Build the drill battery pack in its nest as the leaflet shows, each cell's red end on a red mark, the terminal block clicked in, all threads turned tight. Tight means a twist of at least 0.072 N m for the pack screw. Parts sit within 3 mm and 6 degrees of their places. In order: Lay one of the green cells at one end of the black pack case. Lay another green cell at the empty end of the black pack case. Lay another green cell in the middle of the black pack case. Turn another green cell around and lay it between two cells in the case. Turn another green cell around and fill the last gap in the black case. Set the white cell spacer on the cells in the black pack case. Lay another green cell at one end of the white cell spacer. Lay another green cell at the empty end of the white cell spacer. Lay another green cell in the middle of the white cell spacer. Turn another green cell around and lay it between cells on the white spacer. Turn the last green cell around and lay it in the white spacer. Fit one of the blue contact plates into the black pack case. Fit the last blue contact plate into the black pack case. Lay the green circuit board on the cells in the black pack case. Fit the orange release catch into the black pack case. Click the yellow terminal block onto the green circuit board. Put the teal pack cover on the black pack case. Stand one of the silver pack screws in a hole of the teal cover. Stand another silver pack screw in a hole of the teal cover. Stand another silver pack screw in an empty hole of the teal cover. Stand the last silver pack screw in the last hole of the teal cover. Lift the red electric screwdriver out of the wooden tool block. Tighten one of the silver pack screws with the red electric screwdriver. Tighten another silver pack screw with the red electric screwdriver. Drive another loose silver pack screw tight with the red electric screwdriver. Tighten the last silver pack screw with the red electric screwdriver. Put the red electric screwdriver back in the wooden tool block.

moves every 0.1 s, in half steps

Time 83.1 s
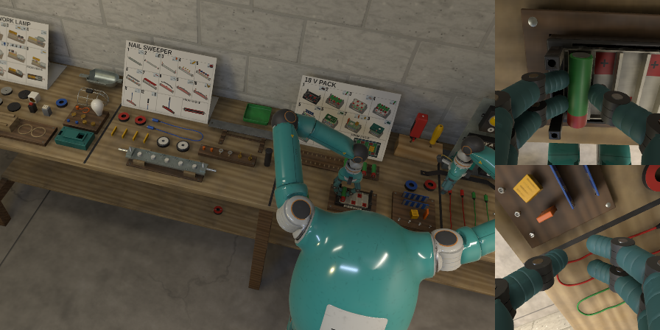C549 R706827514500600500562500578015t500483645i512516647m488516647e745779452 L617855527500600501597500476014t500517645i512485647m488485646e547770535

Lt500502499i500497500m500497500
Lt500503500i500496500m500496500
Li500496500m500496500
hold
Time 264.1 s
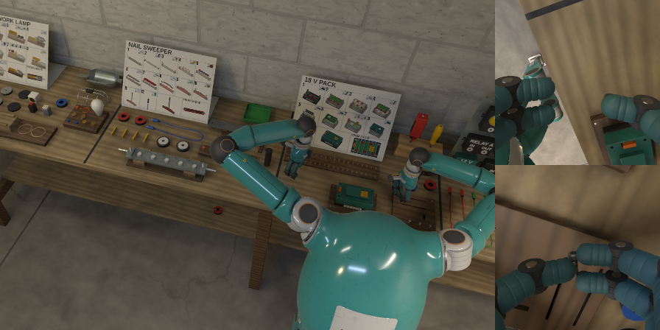C549 R673854524500600500488500599000t500490629i512507631m488506630e736796484 L564826529501600501556499583033t500526629i512476631m488476631e496766497

R562514486500526500500
R562514486500528500500
R562512486500528500500
R560514488499526499500e528488452
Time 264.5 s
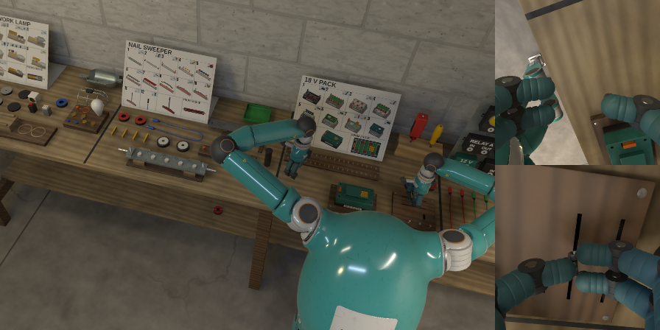C549 R687857520500600500509500600000t500490629i512507631m488506630e745796473 L564826529501600501556499583033t500526629i512476631m488476631e496766497

R558518488499526499500
R553520489500524500500
R538526491500516500500
R520522496500508500500
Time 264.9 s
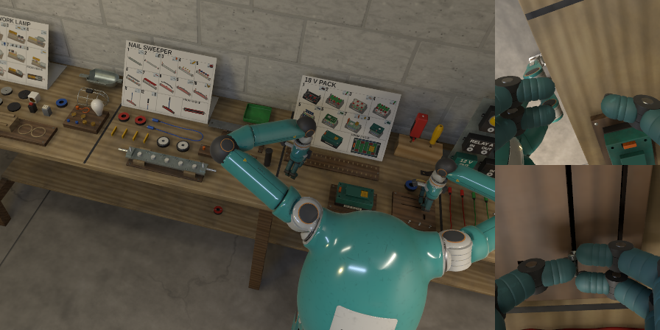C549 R698861518500600500526500597000t500490629i512507631m488506630e749795465 L564826529501600501556499583033t500526629i512476631m488476631e496766497

R507514498500504500500
hold
hold
R500504500
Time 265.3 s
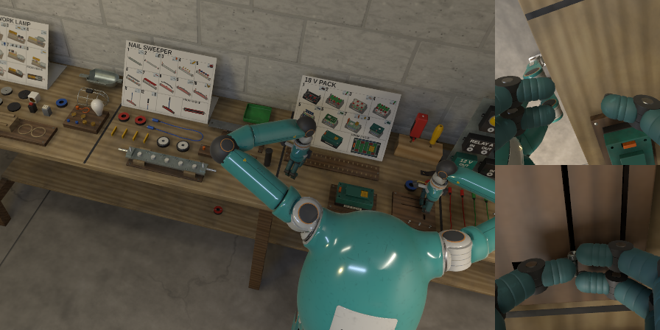C549 R699863518500600500527500596000t500490629i512507631m488506630e749795464 L564826529501600501556499583033t500526629i512476631m488476631e496766497

R500508500
R500510500
R500508500
hold
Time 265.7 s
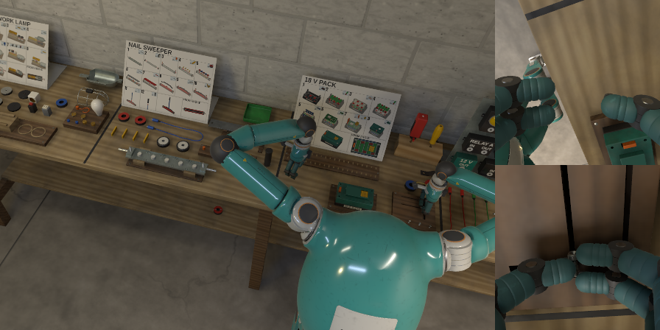C549 R699865518500600500527500596000t500490629i512507631m488506630e749796464 L564826529501600501556499583033t500526629i512476631m488476631e496766497

R500502500
Rt500501500i500499500
Rt500499500i500501500m500501500
Rt500497500i500503500m500503500
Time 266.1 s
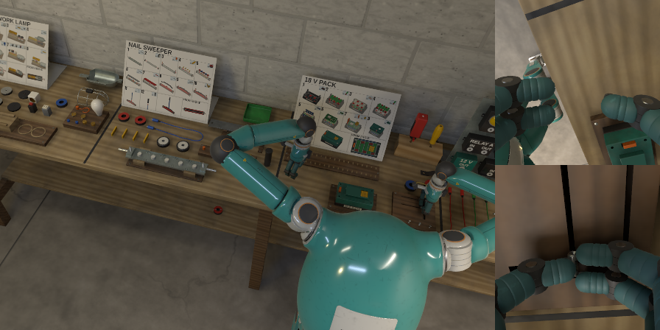C549 R699865518500600500527500596000t500490629i512507631m488506630e749796464 L564826529501600501556499583033t500526629i512476631m488476631e496766497

Rt500496500i500504500m500504500
Rt500495500i500505500m500505500
Rt500495500i500507500m500508501
Rm500507501
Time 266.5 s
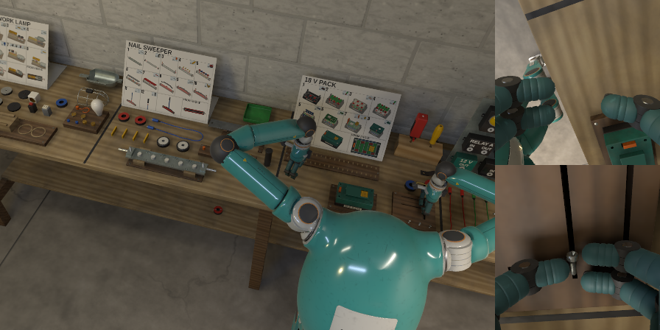C549 R699865518500600500527500596010t500485629i512512631m488511630e749796464 L564826529501600501556499583033t500526629i512476631m488476631e496766497

hold
Rm500503500
hold
Rm500501500
hold
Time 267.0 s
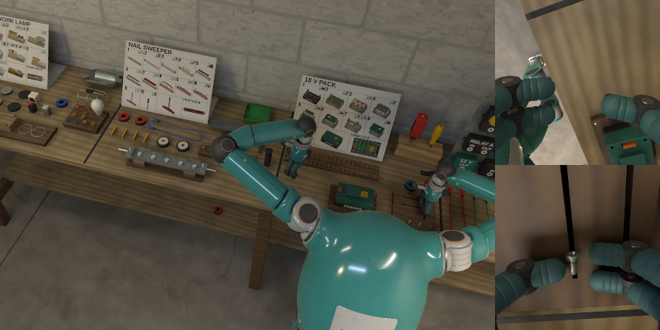C549 R699865518500600500527500596017t500482629i512516631m488516630e749796464 L564826529501600501556499583033t500526629i512476631m488476631e496766497

R500492500
R500484500
hold
R500496500
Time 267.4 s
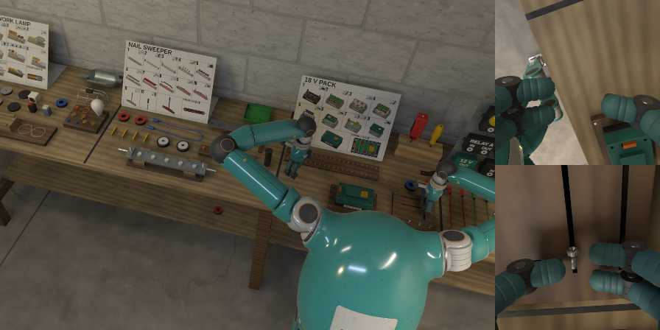C549 R699863518500600500527500596017t500482629i512516631m488516630e749795464 L564826529501600501556499583033t500526629i512476631m488476631e496766497

hold
hold
R506506503500496500500t500496500i500504500m500504500
R512510505500494500500
R510512504t500497500
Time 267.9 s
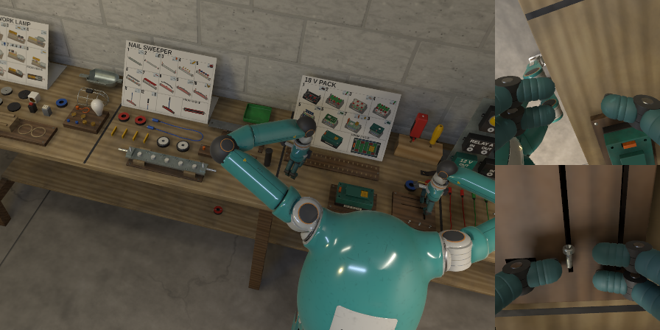C549 R700864518500600500525500597022t500480629i512519631m488519630e749796464 L564826529501600501556499583033t500526629i512476631m488476631e496766497

R503508503
R500504503
hold
R500500503
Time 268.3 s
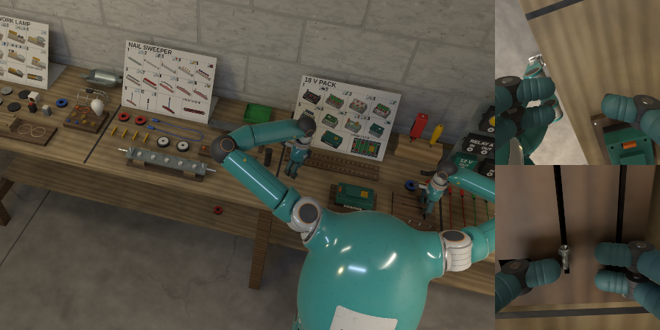C549 R700865519500600500525500597024t500479629i512520631m488520630e749796464 L564826529501600501556499583033t500526629i512476631m488476631e496766497

R500500503
R500500503
R500500503
hold
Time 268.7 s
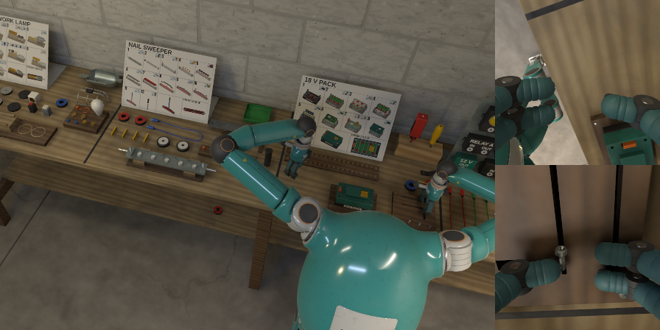C549 R700865520500600500525500597024t500479629i512520631m488520630e749796464 L564826529501600501556499583033t500526629i512476631m488476631e496766497

R500500503
hold
hold
hold
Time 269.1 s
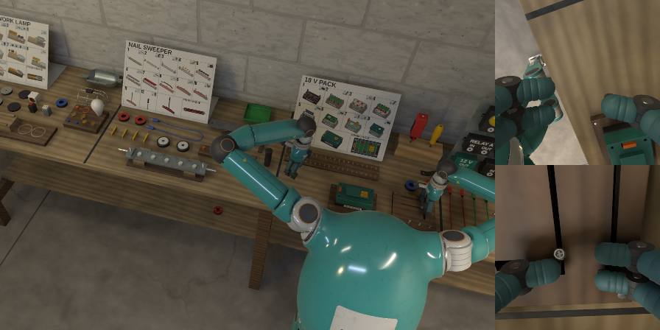C549 R701865520500600500525500597024t500479629i512520631m488520630e749796464 L564826529501600501556499583033t500526629i512476631m488476631e496766497

R501500501
hold
hold
hold
R499490499
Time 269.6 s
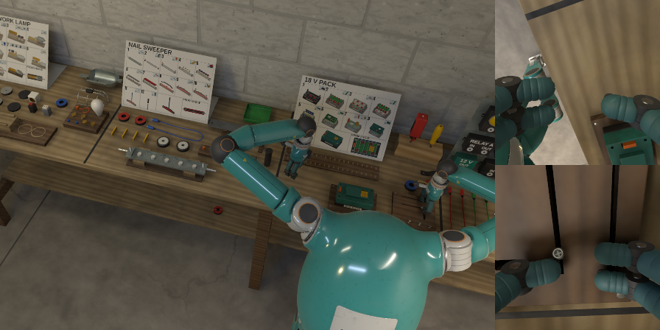C549 R701865520500600500525500597024t500479629i512520631m488520630e749796465 L564826529501600501556499583033t500526629i512476631m488476631e496766497

R498482496500502500500t500503500i500496500m500496500
R498484496500512500500i500498499m500499499
R497494494500522500500i500497500m500497500
R497500494500526500500i500499500m500499500
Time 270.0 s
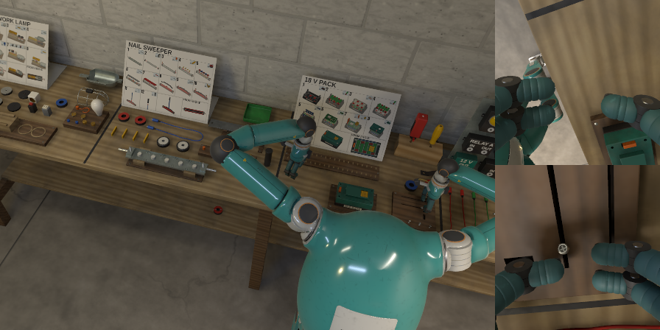C549 R700862519500600500533500594019t500482629i512518630m488518630e749795464 L564826529501600501556499583033t500526629i512476631m488476631e496766497

R497502494500526500500t500503498i500498499m500498499
R497502494500526500500t500499500i500499500m500499500
R497500494500526500500t500501499i500498499m500498499
R497500494499528501500t500499500i500499500m500500501
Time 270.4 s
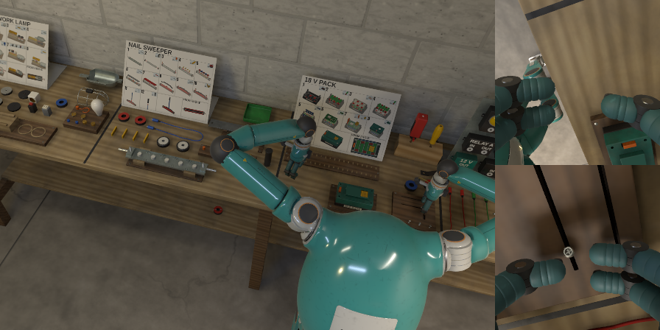C549 R699862518500600500549500587017t500483628i512517630m488517630e749795464 L564826529501600501556499583033t500526629i512476631m488476631e496766497

R496502496499528501500t500502500i500498500m500499500
R494502495500526500500t500500501i500501501m500500501
R494500495500526500500e500492500
R497500494500524500500
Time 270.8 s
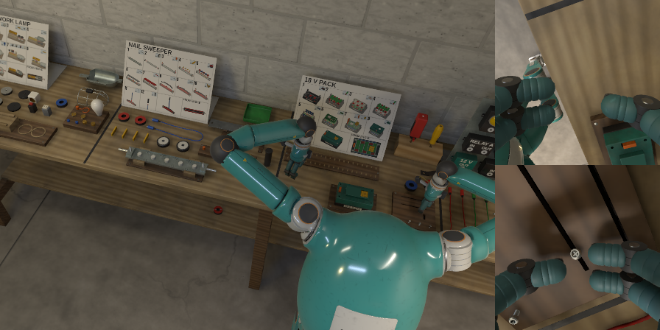C549 R698863517500600500567500574016t500483629i512516631m488516630e749795464 L564826529501600501556499583033t500526629i512476631m488476631e496766497

R498500496500520500500
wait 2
R500500500500500500500
hold
R500502500
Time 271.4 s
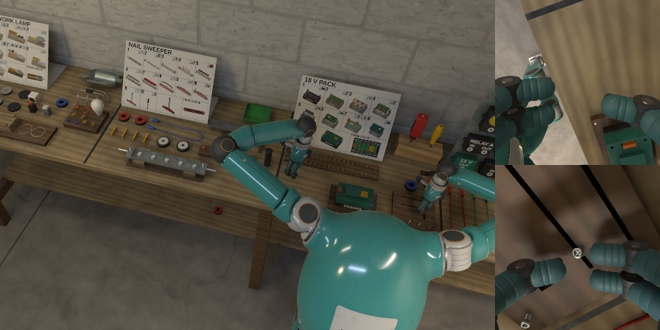C549 R698863516500600500574500567016t500483629i512517631m488516631e750795463 L564826529501600501556499583033t500526629i512476631m488476631e496766497

R500506500
R500510500
R501510501
R500510503
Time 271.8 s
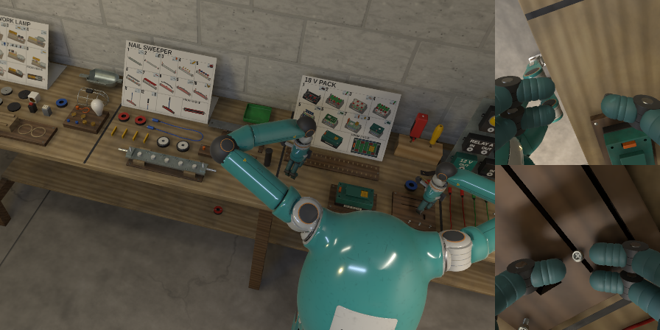C549 R698864516500600500574500567016t500483629i512517631m488516631e750795463 L564826529501600501556499583033t500526629i512476631m488476631e496766497

R499506501
hold
hold
Rt500504500i500496500m500496500
Rt500505500i500495500m500495500
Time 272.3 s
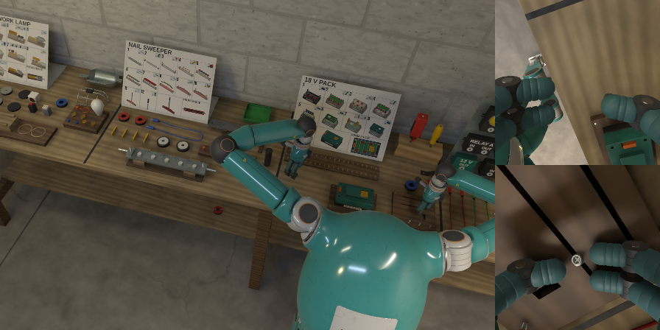C549 R698865517500600500574500568015t500483629i512516631m488516631e749796464 L564826529501600501556499583033t500526629i512476631m488476631e496766497

Ri500495500m500495500
Rt500503500i500495500m500495500
Rt500503500i500495500m500495500
Rt500503500i500495500m500495500
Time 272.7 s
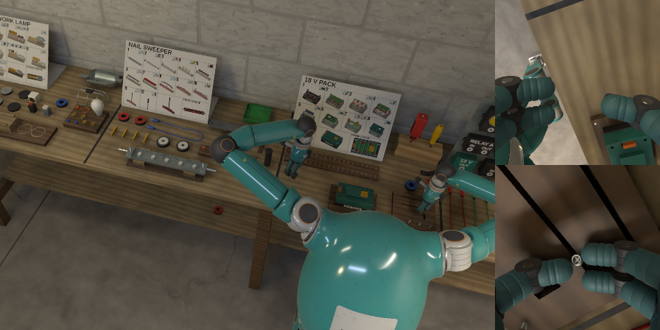C549 R698865517500600500574500568004t500488629i512510631m488510631e749796464 L564826529501600501556499583033t500526629i512476631m488476631e496766497

Rt500503500i500495500m500495500
Rt500499500i500499499m500500499
Rt500500499i500499498m500500499
hold
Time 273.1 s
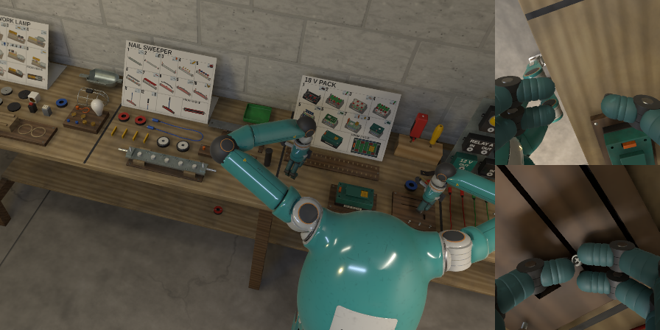C549 R698865517500600500574500568002t500489629i512508631m488507630e749796464 L564826529501600501556499583033t500526629i512476631m488476631e496766497

Rt500502499i500498499m500499500
hold
Rt500501500
Ri500498500
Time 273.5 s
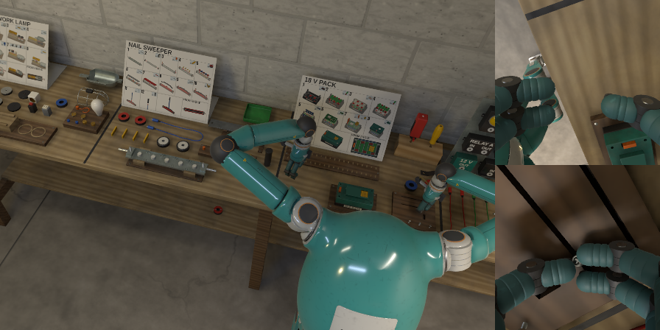C549 R698865517500600500574500568000t500490629i512508630m488506630e749796464 L564826529501600501556499583033t500526629i512476631m488476631e496766497

hold
R500498500
R501494499
R500494500
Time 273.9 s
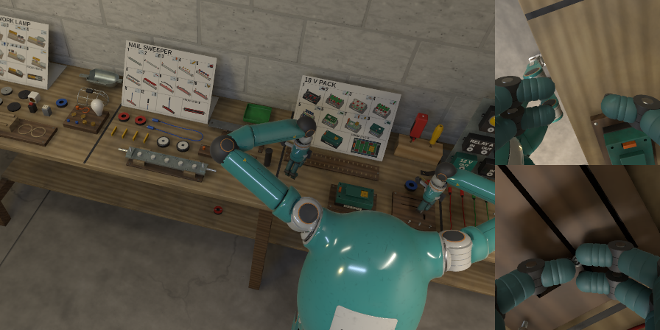C549 R698864517500600500574500567000t500490629i512507631m488506630e749796464 L564826529501600501556499583033t500526629i512476631m488476631e496766497

R500496500
Rt500501500
hold
hold
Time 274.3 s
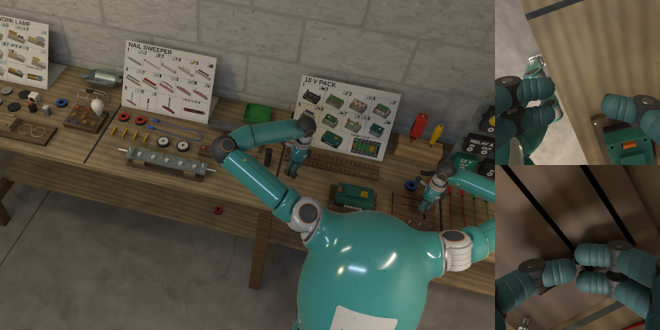C549 R698864517500600500574500568000t500491629i512506631m488506630e749795463 L564826529501600501556499583033t500526629i512476631m488476631e496766497

R506500500m500499500
R510500498
R513498498
R513498498i500499500
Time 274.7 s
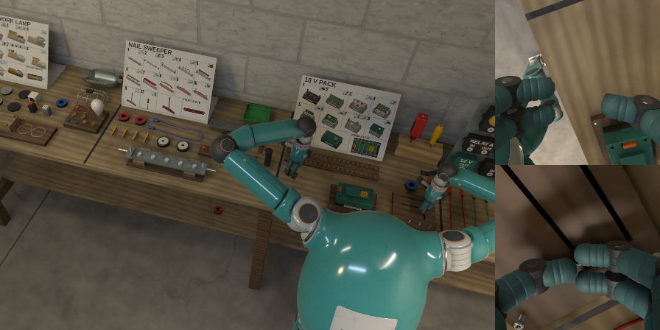C549 R700864516500600500574500568000t500491629i512506630m488505630e750795462 L564826529501600501556499583033t500526629i512476631m488476631e496766497

R511498497i500499500
R510500498t500501500
R507500498
R506500500
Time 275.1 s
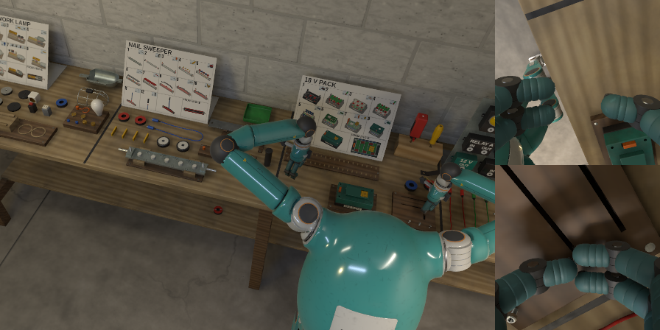C549 R702863516500600500574500567000t500491629i512505630m488505630e751794460 L564826529501600501556499583033t500526629i512476631m488476631e496766497

R503500500
Rm500499500
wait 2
R500498500
R500494500
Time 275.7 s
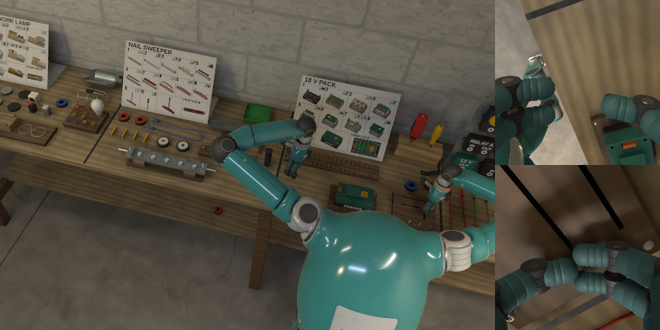C549 R702863516500600500574500567000t500492629i512505630m488504630e751794460 L564826529501600501556499583033t500526629i512476631m488476631e496766497

R500494500t500498500i500502500m500503500
R500496500t500494501i500508501m500508501
Rt500491501i500511501m500511501
Rm500510500
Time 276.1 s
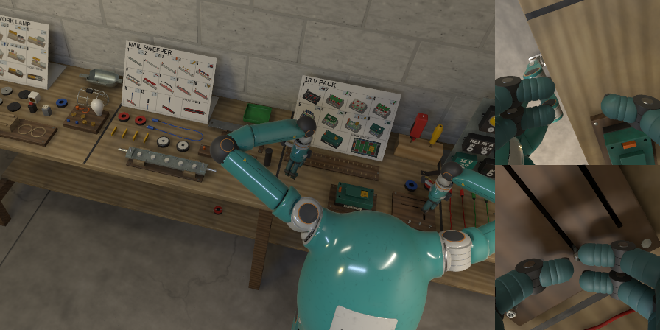C549 R702862516500600500574500568003t500488629i512509631m488509630e751794460 L564826529501600501556499583033t500526629i512476631m488476631e496766497

Ri500506500m500506500
hold
hold
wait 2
R508500497
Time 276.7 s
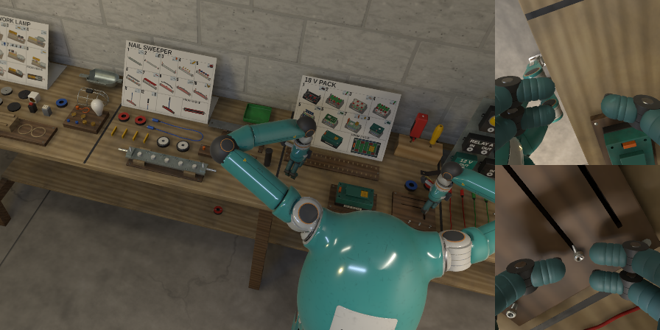C549 R702862516500600500574500567017t500482630i512517631m488516630e751794460 L564826529501600501556499583033t500526629i512476631m488476631e496766497

R517498494
R521498495
R518500495
R513500495
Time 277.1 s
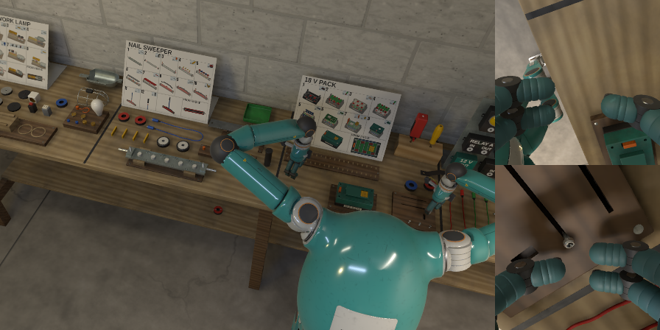C549 R706862515500600500574500568017t500482630i512517631m488516630e752793457 L564826529501600501556499583033t500526629i512476631m488476631e496766497

hold
hold
Rt500506499i500495499m500496500
Rm500495500
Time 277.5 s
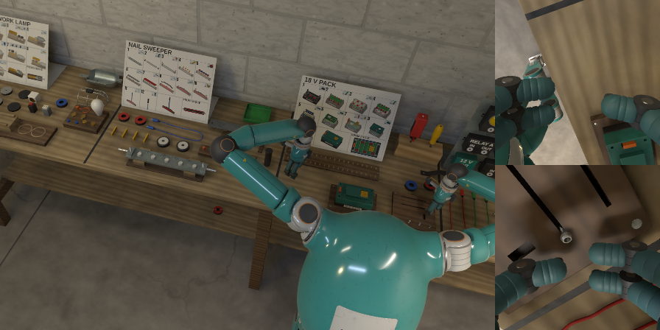C549 R707862514500600500574500567013t500485630i512515631m488515630e752792456 L564826529501600501556499583033t500526629i512476631m488476631e496766497

Rt500506500i500495500
Ri500495500m500495500
Rt500503500i500495500m500495500
Rt500503500i500495500m500495500
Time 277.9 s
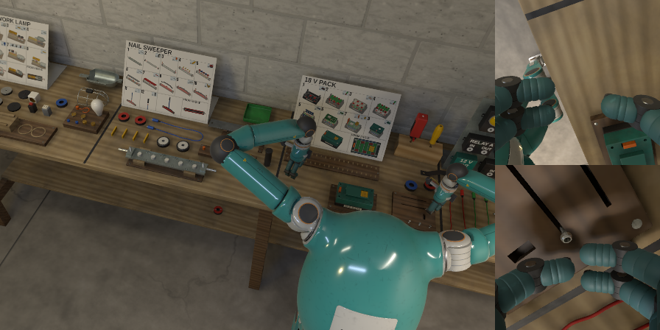C549 R707862514500600500574500567003t500489630i512510630m488510631e752792456 L564826529501600501556499583033t500526629i512476631m488476631e496766497

Rt500504500i500495500m500495500
Rt500504500i500496500m500496500
R500502500t500500499i500499500m500499500
R500510500t500501499i500499499m500499499
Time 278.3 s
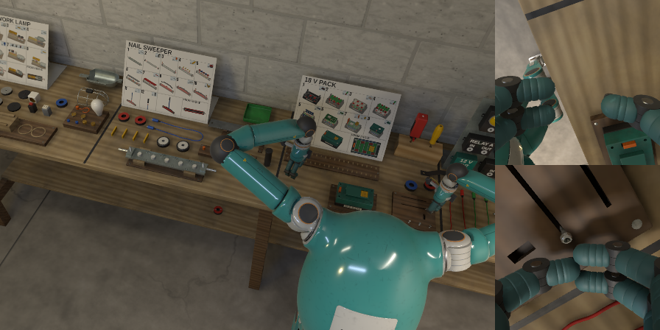C549 R707862514500600500574500568000t500493629i512505631m488505631e752792456 L564826529501600501556499583033t500526629i512476631m488476631e496766497

R500518500m500499499
R496514502i500499500
R493506502i500499500m500499500
R492502503
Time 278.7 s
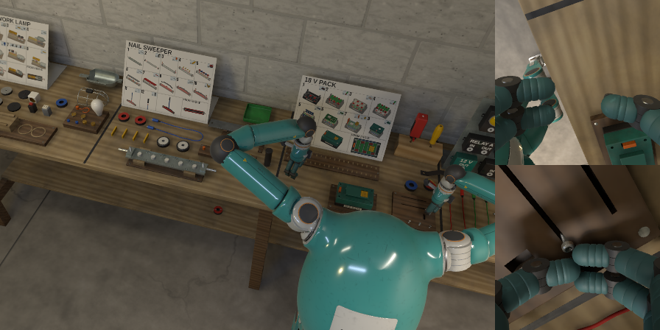C549 R706865514500600500574500567000t500493629i512505630m488505630e752794457 L564826529501600501556499583033t500526629i512476631m488476631e496766497

R492500503
R492500503
R490500502
R490500502
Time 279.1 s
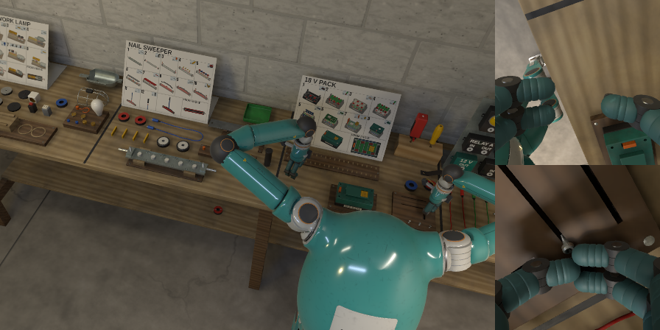C549 R704865515500600500574500568000t500493629i512505630m488504630e751795459 L564826529501600501556499583033t500526629i512476631m488476631e496766497

R493498502
R493498502
R490500502
R490502502
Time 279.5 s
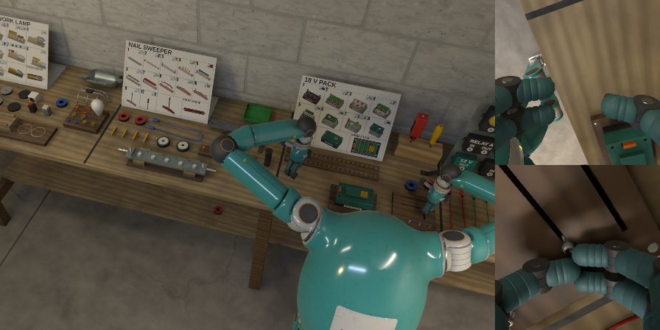C549 R702865515500600500574500568000t500493629i512505630m488504630e751795460 L564826529501600501556499583033t500526629i512476631m488476631e496766497

R490500502
R490500502
R492500503
R493500502
